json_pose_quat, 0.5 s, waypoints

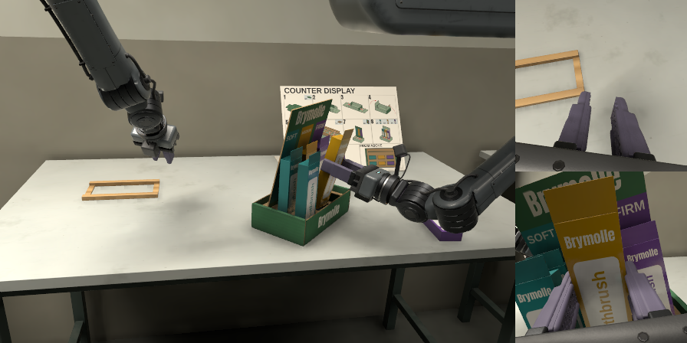R 251 43 161, 71 68 19, 70 -71 -11, 51. L 392 438 147, 68 -13 -72, -33 -93 -14, 26. Base. Camera -641 396 481, 92 -18 -34, -18 -98 3
{"right": {"position": [0.251, 0.043, 0.161], "rotation": [0.324, -0.603, -0.204, -0.700], "gripper": 0.051}, "left": {"position": [0.392, 0.438, 0.147], "rotation": [0.003, -0.909, 0.182, -0.374], "gripper": 0.026}, "base": [0.000, 0.000, 0.000]}

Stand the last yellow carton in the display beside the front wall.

{"right": {"position": [0.256, 0.055, 0.144], "rotation": [0.279, -0.639, -0.247, -0.673], "gripper": 0.049}}
